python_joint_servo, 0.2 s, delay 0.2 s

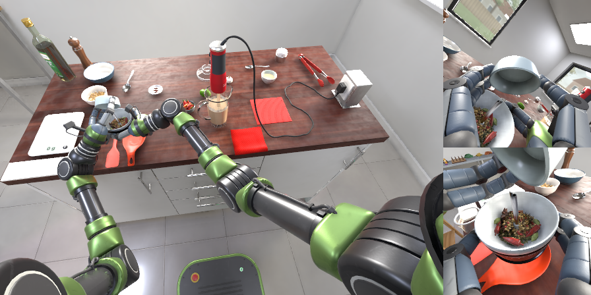R joints -29 38 60 71 -75 27, 657 294 106, 48 80 -35, 86 -51 0, 99, tips 0 -58 145, 12 58 147, -12 58 147. L joints 26 9 93 122 -74 26, 664 302 203, 94 -26 22, -34 -72 60, 65, tips 0 39 145, 12 -42 146, -12 -44 147. Torso joints 633. Base. Head -9 56. Camera 105 -8 696, 55 -8 -83, -15 -99 0
right.servo_j([-0.513, 0.667, 1.051, 1.241, -1.310, 0.469])
right.gripper.move(0.099)
right.move_thumb(0.000, -0.058, 0.145)
right.move_index(0.012, 0.058, 0.147)
right.move_middle(-0.012, 0.058, 0.147)
left.servo_j([0.446, 0.155, 1.620, 2.136, -1.296, 0.456])
left.gripper.move(0.065)
left.move_thumb(0.000, 0.039, 0.145)
left.move_index(0.012, -0.042, 0.146)
left.move_middle(-0.012, -0.044, 0.147)
torso.move(0.633)
base.move(0.000, 0.000, 0.000)
head.move(-0.149, 0.979)

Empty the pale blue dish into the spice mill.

right.servo_j([-0.488, 0.527, 1.315, 1.191, -1.296, 0.612])
right.gripper.move(0.084)
right.move_thumb(0.000, -0.030, 0.144)
right.move_index(0.012, 0.032, 0.147)
right.move_middle(-0.012, 0.036, 0.148)
left.servo_j([0.450, 0.150, 1.688, 2.025, -1.222, 0.632])
left.gripper.move(0.051)
left.move_thumb(0.000, 0.013, 0.138)
left.move_index(0.012, -0.019, 0.143)
left.move_middle(-0.012, -0.020, 0.144)
